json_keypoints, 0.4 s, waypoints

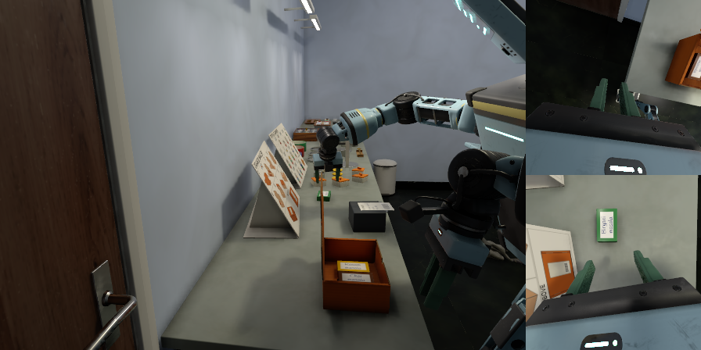R 500 -600 119, -2 -44 -90, -99 -9 7, 70. L 373 332 200, 26 -1 -96, -5 -100 0, 22. Base. Camera 558 873 552, 14 -95 -27, -99 -13 -4
{"right": {"points": [502.2, -546.3, 226.2, 544.7, -595.4, 115.7, 455.2, -603.8, 121.7]}, "left": {"points": [341.1, 333.4, 315.5, 371.7, 310.5, 199.8, 373.7, 352.9, 199.7]}, "base": [0.0, 0.0, 0.000]}

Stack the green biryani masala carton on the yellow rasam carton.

{"right": {"points": [530.2, -590.4, 182.4, 567.3, -654.8, 77.9, 477.8, -644.6, 78.7]}, "left": {"points": [341.2, 333.3, 315.6, 371.9, 310.3, 200.0, 373.9, 352.7, 199.9]}, "base": [0.0, -0.1, 0.000]}
